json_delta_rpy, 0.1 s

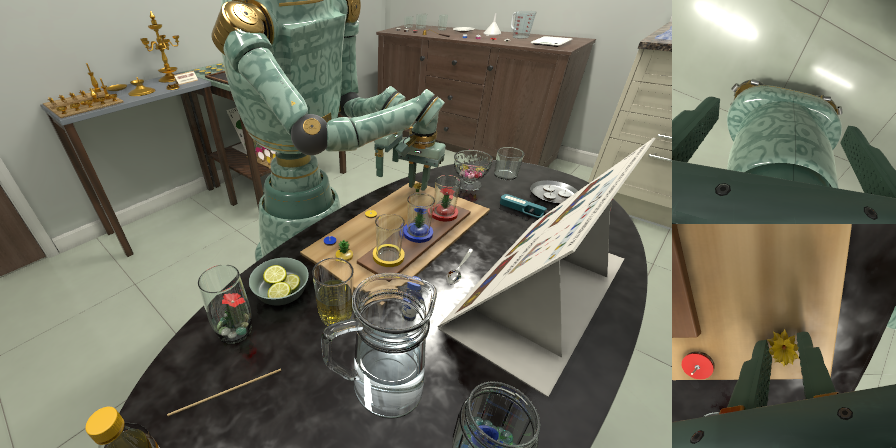R 507 -87 774, -1 0 -100, -100 0 1, 25. L 341 71 722, 0 0 -100, 0 -100 0, 110. Base. Camera 820 -968 1300, -46 68 -58, 85 53 -5

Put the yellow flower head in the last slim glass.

{"right": {"position": {"x": -0.1, "y": -4.1, "z": 14.2}, "rotation": {"roll": 0.0, "pitch": 0.0, "yaw": 0.5}, "grip": 0.20}}
